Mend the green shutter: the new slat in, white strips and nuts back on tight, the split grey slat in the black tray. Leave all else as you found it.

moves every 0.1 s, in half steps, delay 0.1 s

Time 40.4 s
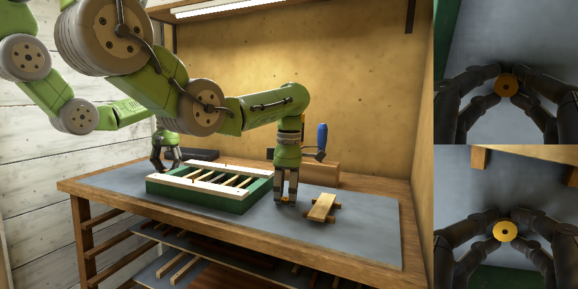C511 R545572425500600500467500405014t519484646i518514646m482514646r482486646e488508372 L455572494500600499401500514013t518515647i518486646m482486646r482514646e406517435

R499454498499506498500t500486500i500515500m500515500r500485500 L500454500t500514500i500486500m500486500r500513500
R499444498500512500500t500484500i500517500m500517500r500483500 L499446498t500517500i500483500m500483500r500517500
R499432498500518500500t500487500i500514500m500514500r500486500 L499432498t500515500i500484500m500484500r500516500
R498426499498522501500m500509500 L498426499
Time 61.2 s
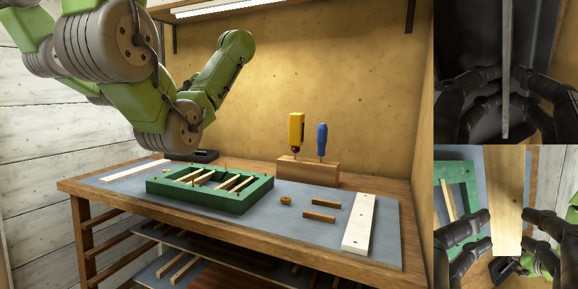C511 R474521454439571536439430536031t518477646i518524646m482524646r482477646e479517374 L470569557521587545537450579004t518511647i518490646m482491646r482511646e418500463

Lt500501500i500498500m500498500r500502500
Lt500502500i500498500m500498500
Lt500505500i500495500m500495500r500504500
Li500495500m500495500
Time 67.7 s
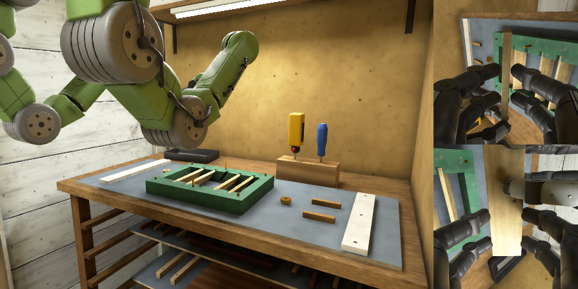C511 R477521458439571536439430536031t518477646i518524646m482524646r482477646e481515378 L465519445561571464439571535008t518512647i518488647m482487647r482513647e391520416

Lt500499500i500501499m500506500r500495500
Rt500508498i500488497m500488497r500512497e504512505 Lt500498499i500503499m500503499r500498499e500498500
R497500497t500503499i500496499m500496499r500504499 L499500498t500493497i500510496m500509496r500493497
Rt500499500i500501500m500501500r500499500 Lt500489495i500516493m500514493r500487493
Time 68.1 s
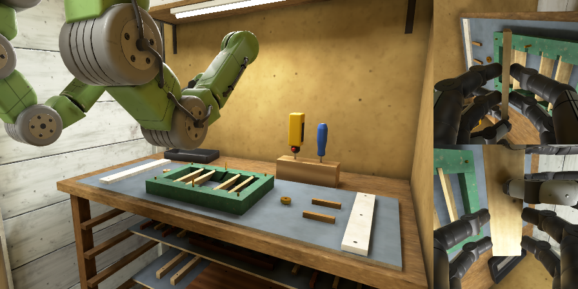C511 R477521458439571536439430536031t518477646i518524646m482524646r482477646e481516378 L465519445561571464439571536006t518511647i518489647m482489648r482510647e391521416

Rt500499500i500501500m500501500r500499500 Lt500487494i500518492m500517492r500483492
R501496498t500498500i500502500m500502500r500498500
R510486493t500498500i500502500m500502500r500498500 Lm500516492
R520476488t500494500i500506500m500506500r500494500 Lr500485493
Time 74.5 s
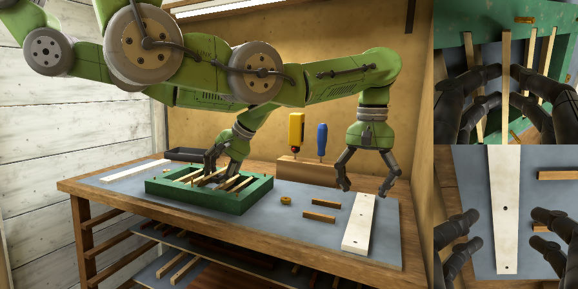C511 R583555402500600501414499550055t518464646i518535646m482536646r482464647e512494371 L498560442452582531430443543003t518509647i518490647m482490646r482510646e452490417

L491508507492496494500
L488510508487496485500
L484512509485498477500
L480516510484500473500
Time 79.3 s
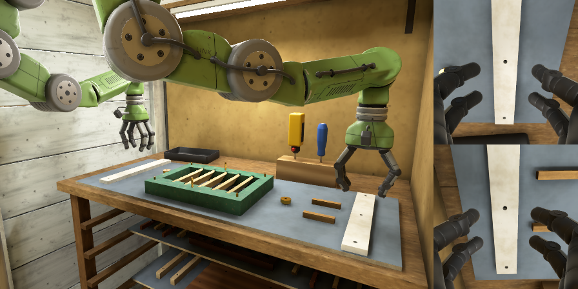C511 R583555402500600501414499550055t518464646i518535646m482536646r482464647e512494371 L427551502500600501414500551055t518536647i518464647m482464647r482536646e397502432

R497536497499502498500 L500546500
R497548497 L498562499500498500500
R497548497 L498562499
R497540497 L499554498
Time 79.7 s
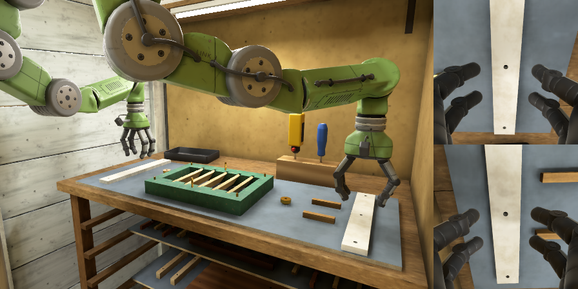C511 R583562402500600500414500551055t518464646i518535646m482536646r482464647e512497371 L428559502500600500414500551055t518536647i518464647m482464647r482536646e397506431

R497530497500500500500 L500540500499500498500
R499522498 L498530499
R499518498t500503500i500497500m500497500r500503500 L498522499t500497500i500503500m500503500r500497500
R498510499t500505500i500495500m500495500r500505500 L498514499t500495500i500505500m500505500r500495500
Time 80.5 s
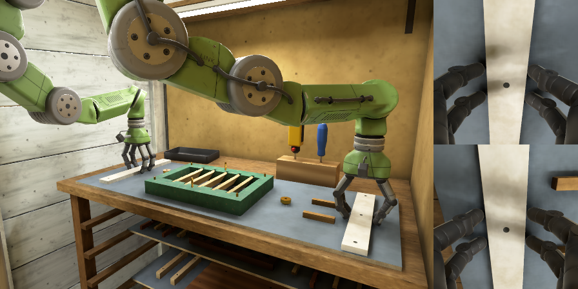C511 R583571402500600500414500551045t518469646i518531647m482531647r482469647e512499371 L428571501500600500414500551045t518530647i518469647m482469647r482531646e396510431

Rt500500501i500499500m500499500r500505500 Lt500501500i500505500m500505500r500495500
Rt500504499i500494499m500494499r500506499 Lt500496499i500506499m500506499r500495499
Rt500511497i500484496m500484496r500515496 Lt500489497i500516495m500515496r500486496
Rt500518494i500475492m500475492r500524492 Lt500482494i500524492m500523492r500476492
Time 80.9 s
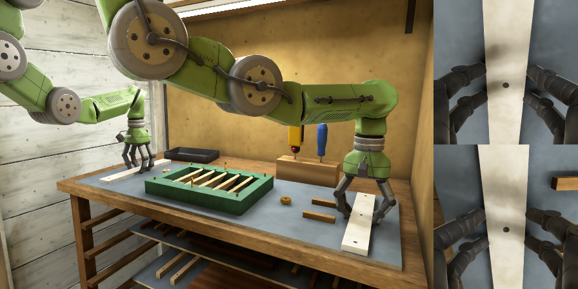C511 R583571402500600500414500551041t518472647i518529647m482529647r482472647e512499371 L428571501500600500414500551041t518529647i518472647m482472647r482528647e396510431

Rt500518494i500474491m500474491r500525491 Lt500481494i500525491m500525491r500475491
Ri500475491m500475491
Lr500476492
hold
R498494499 L498496499
R498480499 L498484499
R498462501 L498470499
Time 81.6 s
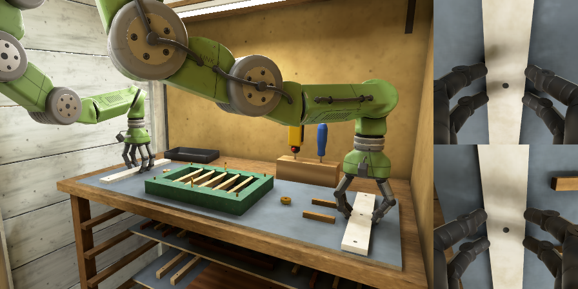C511 R583571402500600500414500551038t518473646i518527646m482527646r482473646e512500371 L428571501500600500414500551038t518527646i518473646m482473646r482527646e396510431

R498436501 L498452501
R492418500500496500500 L502438499
R467422507500486500500 L509424495500506500500
R438440515498474501500 L522426488500514500500
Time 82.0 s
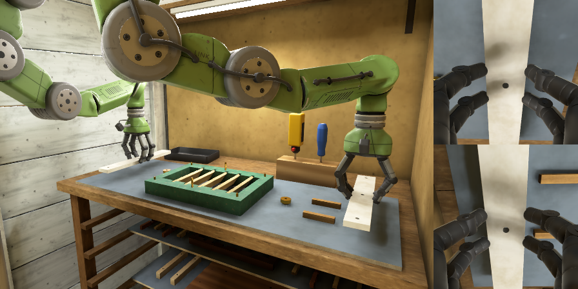C511 R582557402501600500413500549038t518473646i518527646m482527646r482473646e511496371 L428560501500600500414500551038t518527646i518473646m482473646r482527646e396507431

R412468520498464501500 L546452477500528500500
R399490524498456501500 L568480467498542501500
R393502526499454502500 L579494464500548500500
R393502526501454502500 L581498463500548500500
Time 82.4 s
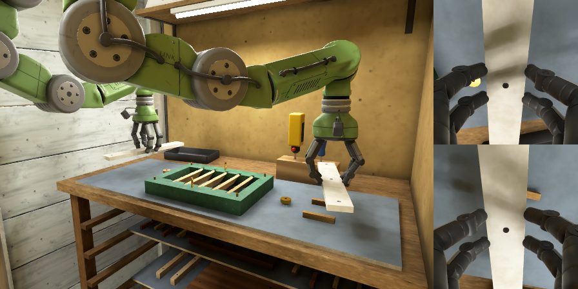C511 R563551407502600500403502523038t518473646i518527646m482527646r482473646e498497369 L440551496500600500429500570038t518527646i518473646m482473646r482527646e399503431

R393502526501454502500 L581500461499548498500
R393500526499452502500e464506489 L581498461499548498500e528486505
R393500526499452502500e474506495 L579500462499548498500e532484504
R392502524501454502500 L581498463499548498500
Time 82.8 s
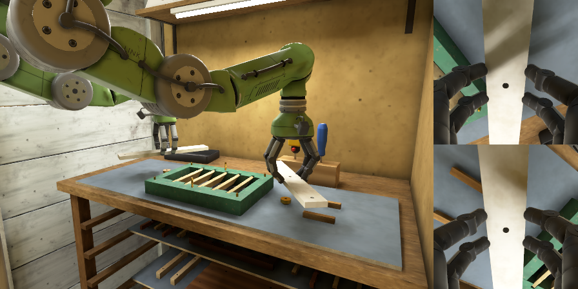C511 R541551412501600499401500489038t518473646i518527646m482527646r482473646e483500365 L457552488499600500458500591038t518527646i518473646m482473646r482527646e405501432

R392504524502454499500 L581500461499548498500
R392502524501454502500 L581498461499548498500
R393500526501454502500 L579498462501548498500
R393502526501452502500 L581498463501548498500
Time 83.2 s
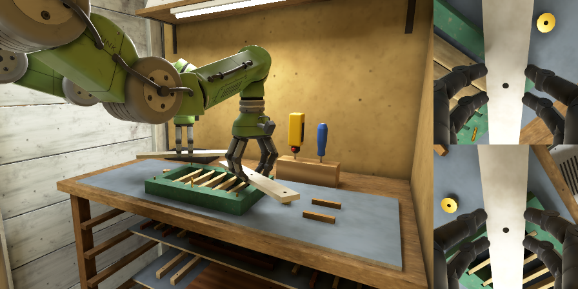C511 R518552418501600500410501457038t518473646i518527646m482527646r482473646e472501359 L475552480499600500493500600038t518527646i518473646m482473646r482527646e413499433

R393502526501452502500 L581500461499548498500
R392500524501454502500 L579498464499548498500
R394500523501456502500 L577498464499548498500
R401502523499456502500 L571498466499544498500
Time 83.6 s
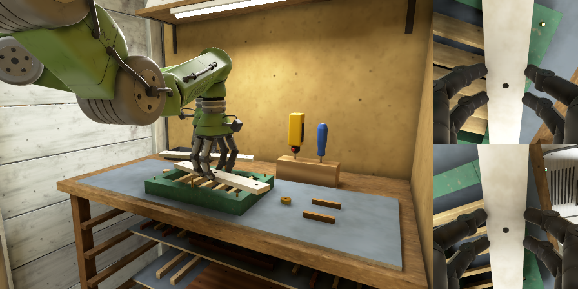C511 R496552423501600500429501429038t518473646i518527646m482527646r482473646e466501353 L493552472499600500529500596038t518527646i518473646m482473646r482527646e424496434

R418502519499464502500 L557498472499534498500
R439500513501474502500 L540498481501524498500
R466500505501486502500 L520498490501512498500
hold
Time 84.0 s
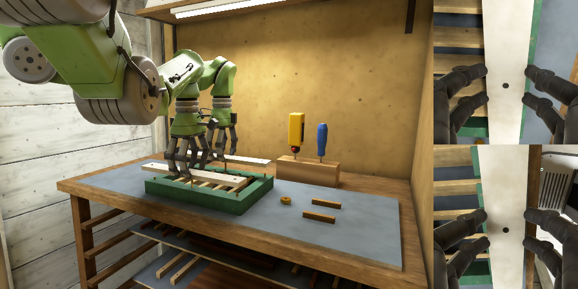C511 R481552427501600500448500415038t518473646i518527646m482527646r482473646e466501352 L504552467500600500550500586038t518527646i518473646m482473646r482527646e434492434

L498498501499500498500
hold
R499500502 L499498502
R506502513502500501500 L504500513
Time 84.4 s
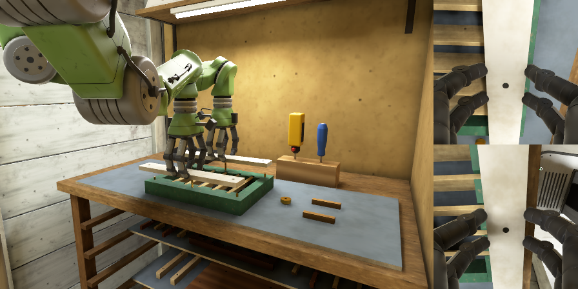C511 R481552427500600500448500414038t518473646i518527646m482527646r482473646e466501352 L504552467500600500551500586038t518527646i518473646m482473646r482527646e434492434

R512504522 L510504522
R512508520 L510510520
R506512513500498500500 L506516513500500500500
R499518504 L499518504
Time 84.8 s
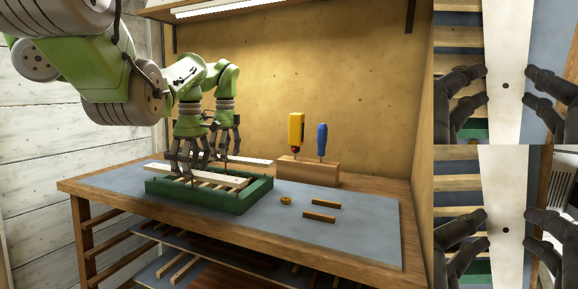C511 R483554431500600500449500414038t518473646i518527646m482527646r482473646e466502356 L506554471500600500551500586038t518527646i518473646m482473646r482527646e437491437

R498520499502500499500 L498518499
R497522497 L497524497
R498526501 L498528499
R498520501 L501518502
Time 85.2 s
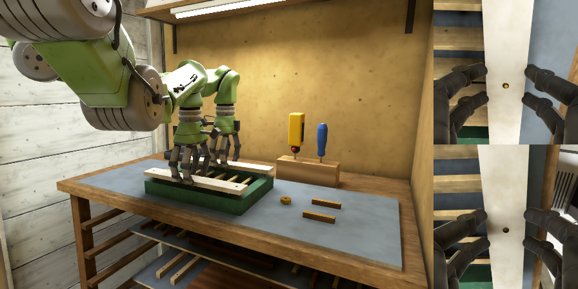C511 R483559431500600501449500414038t519473646i518527646m482527646r482473646e467504356 L506559471500600500551500586038t518527646i518473646m482473646r482527646e437493437

R498514501t500512497i500482495m500482495r500517495 L498512501t500488497i500518495m500518495r500483495
R498508499t500503499i500495499m500495499r500505499 L498506499t500497499i500506499m500505499r500495499
R498504499t500499500i500501500m500501500r500499500 L498504499t500501500i500499500m500499500r500501500
Rt500499500i500501500m500501500r500499500 Lt500501500i500499500m500499500r500501500
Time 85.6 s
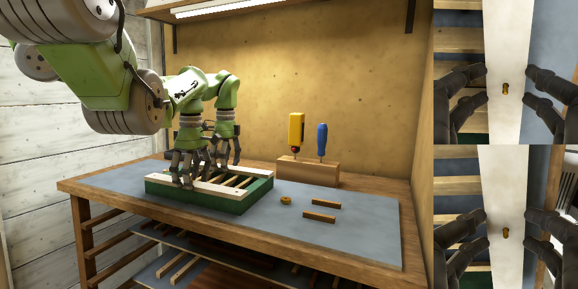C511 R483562431500600501449500414040t519472646i518528646m482528646r482472647e466505356 L507562471500600500551500586040t518528646i518472647m482472647r482528646e437494437

Rt500499500i500502500m500502500r500499500 Lt500501500i500498500m500498500r500501500
Rt500498500i500502500m500502500r500498500 Lt500502500i500498500m500498500r500502500
Rt500494500i500506500m500506500r500493500 Lt500506500i500494500m500494500r500506500
Rt500493500 Lt500506500i500494500m500494500r500506500
Rt500495500
Rt500498500
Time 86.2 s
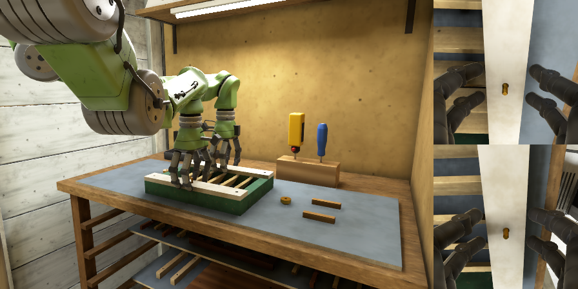C511 R483562431500600501449501414051t519466646i518534646m482534646r482466647e466505356 L507562471500600500551500586051t518534646i518466647m482466647r482533646e437494437

R498486499 L498488499t500501500
R499468498i500499500m500499500r500501500 L498470499t500499500i500501500m500501500r500500501
R508454498500502500500t500506500i500494500m500494500r500506500 L492454502500498500500t500494500i500507500m500506500r500494500
R520446497500506500500t500512500i500488500m500488500r500512500 L485446504501492502500t500488500i500512500m500512500r500488500
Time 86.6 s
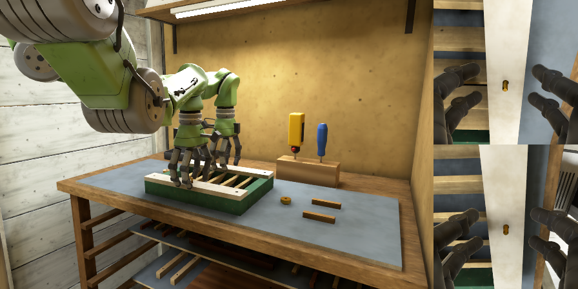C511 R483559431500600501449501414055t519464646i518535646m482535646r482464647e466504356 L507559471500600500551500586055t518535646i518464647m482464647r482535646e437493437

R545460496500512500500t500512500i500488500m500488500r500512500 L463458515501476502500t500488500i500512500m500512500r500488500
R575484492498520501500t500512500i500488500m500488500r500512500 L435482528500458500500t500488500i500512500m500512500r500488500
R593502491498526501500t500503499i500496499m500495499r500505499 L416502536500448500500t500497499i500505499m500504499r500496499
R597506492499526498500t500509497i500487496m500487496r500513496 L413506537500444500500t500492497i500513496m500512496r500487496
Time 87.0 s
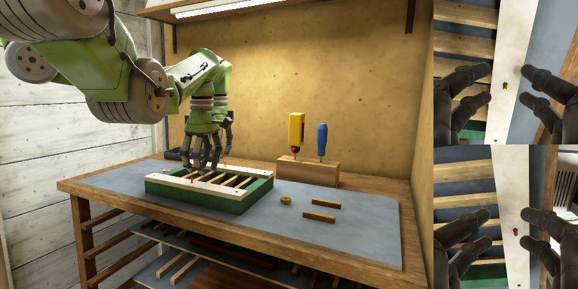C511 R493551430499600501441500419029t519477646i518523647m482523647r482477647e468501358 L499551474500600500535500594029t518522647i518477647m482477647r482523647e431493437

R597506490499526498500t500503500i500497500m500497500r500503500 L413506537498442501500t500498500i500503500m500503500r500497500
R597506490499526498500t500505499i500493498m500493498r500507498 L411506537499442502500t500495499i500508498m500507498r500493498
R599504489499528498500t500498502i500503502m500503502r500497502 L411506537501444502500t500502502i500497502m500498502r500503502
R599506489499528498500t500502500i500497500m500497500r500504500 L413508537501444502500t500498500i500504499m500504499r500496499
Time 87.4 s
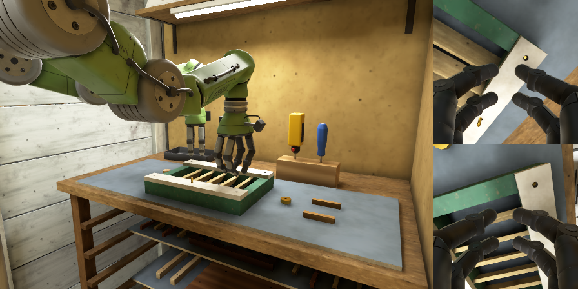C511 R514552429499600501427500432016t519483645i518515645m482515645r482484645e474501364 L480552482501600500494500600016t518517645i518485645m482484645r482516645e419499436

R597506490499526498500t500508497i500489496m500489496r500511496 L415508536501442502500t500502502i500496502m500497502r500503502
R595506492499526498500t500499501i500502501m500503501r500498501 L416506536500444500500t500501501i500497501m500498501
R583504492499522498500m500506502 L427504530500454500500
R562502493501518498500 L444504524499464502500
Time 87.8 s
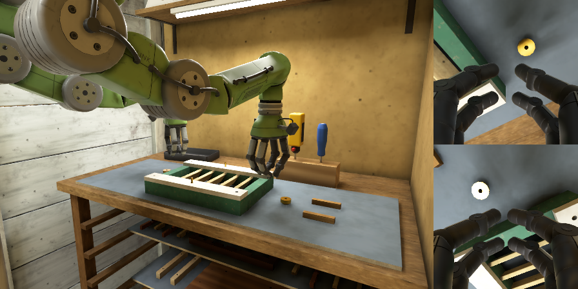C511 R535554427499600500415499448006t519488644i518509643m482509644r482491644e484501371 L462554490501600500453500588018t518518647i518484646m482483646r482516646e409503435

R538500496501510498500i500504501 L464502514499478502500
R516498498499504498500
hold
hold
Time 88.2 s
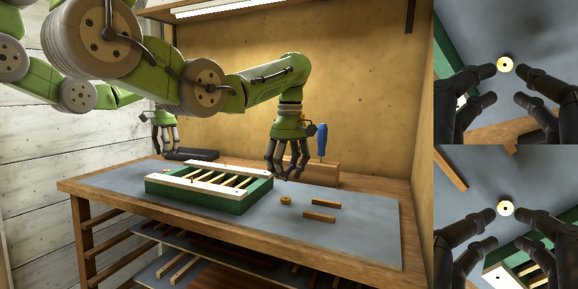C511 R545554426499600500410499456019t519482647i518517646m482518647r482483647e489500373 L454554494501600499438501579020t518518647i518482647m482482646r482518647e406504435

R498518499 L499518498
R498538499 L499538498
R498552499 L499550498
R499552498 L501552498
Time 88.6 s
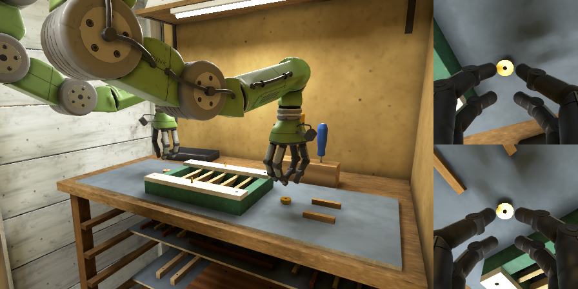C511 R545559426499600500410499456020t519482647i518518646m482518647r482483647e489502373 L454558494500600499439501579020t518518647i518482647m482482646r482518647e406505435

R499542498 L499544496
R499530498 L499532496
R498524499 L498522499
R498518499t500504500i500498500m500497500r500503500 L498518499t500496500i500503500m500502500r500497500
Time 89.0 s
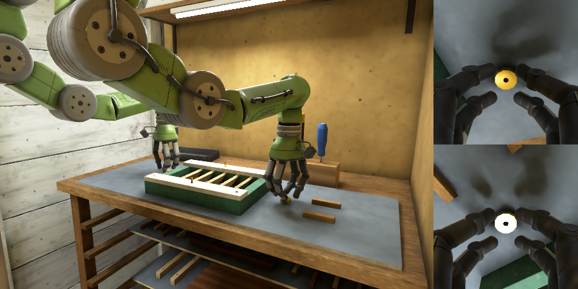C511 R545568426499600500410499456020t519482647i518518646m482518647r482483647e489505373 L455568494500600499439501579020t518518647i518482647m482482646r482518647e406509434

R499512498t500506500i500495500m500495500r500505500 L498512501t500494500i500505500m500504500r500495500
Rt500506500m500495500r500505500 Lt500494500i500505500m500504500r500494500
Rt500506500i500495500m500495500r500505500 L499500498t500494500i500505500m500505500r500494500
R498500499t500506500i500495500m500495500r500505500 Lt500494500i500505500m500505500r500494500
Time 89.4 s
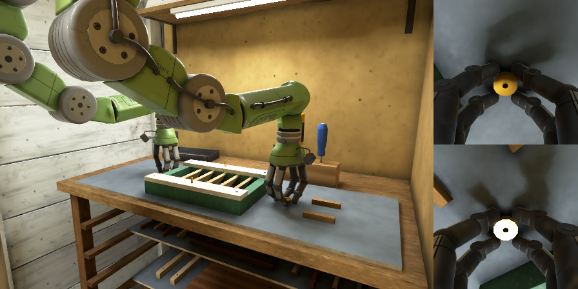C511 R545571426499600500410499456011t519487647i518514646m482514647r482486647e489506373 L455571494500600499439501579011t518513647i518486647m482485646r482514647e406510434

Rt500506500i500495500m500495500r500505500 Lt500494500i500505500m500505500r500494500
Rt500505500i500495500m500495500r500505500 Lt500495500i500505500m500505500r500494500
R499496498i500495500m500495500r500505500 Li500505500m500505500
R499488498i500495500m500495500 L498490499i500505500m500505500
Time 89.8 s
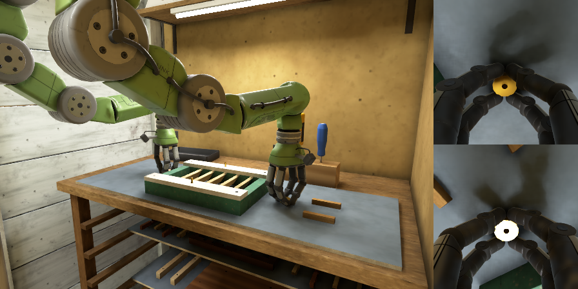C511 R545571426499600500410500456000t519494647i518509647m482509647r482492647e489506373 L455571494500600499439501579000t518506647i518491647m482490647r482508647e406510434

R498474499t500506497i500494497m500493497r500506497 L498480499t500496498i500504498m500503498r500495498
R498452499t500507497i500491496m500491496r500509496 L498468501t500494497i500508496m500507497r500491496
R496434499500498500500 L499458498t500493497i500508496m500507497
R485420500500484500500t500507497i500490496m500491496r500510496 L499440498500498500500t500493496i500510495m500509496r500490495
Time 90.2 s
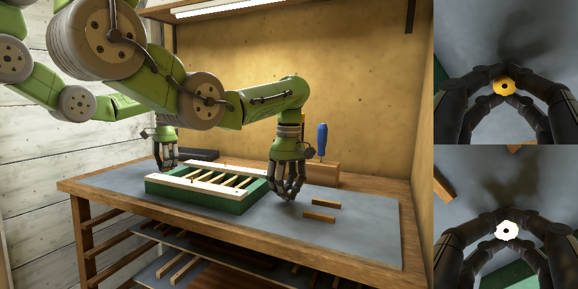C511 R545566426500600500410500456000t519495647i518508647m482507647r482494647e488505372 L454567494500600499439501579000t518505647i518492647m482492647r482506647e405509434

R469418502500464500500i500493497r500509496 L503428495500494500500t500496498i500507497m500506497r500493497
R445444503500436500500m500492496 L522432488500478500500t500496498
R425478506500412500500 L546446479500460500500i500507497m500506497r500493497
R415498507500400500500 L565470472500444500500t499495498i500508497m500507497r500492496
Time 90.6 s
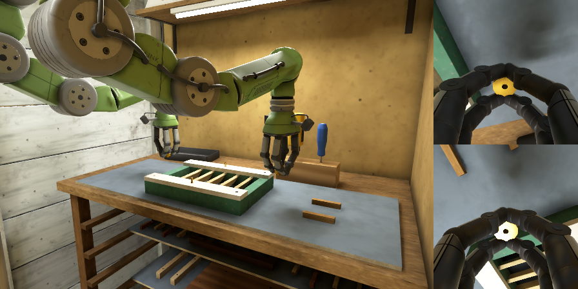C511 R538551426500600501425501434000t519498646i518505646m482506647r482494647e485499371 L456554493501600500433500574000t519503646i518494646m482493646r482504646e407505435

R415502507500398500500 L574492467500434500500m500508497r500491496
R417502506500398500500 L577502464500430500500
R417504506498398501500e469504477 L579502464500430500500
R417504506498398501500e471510479 L577502464500430500500e545490504
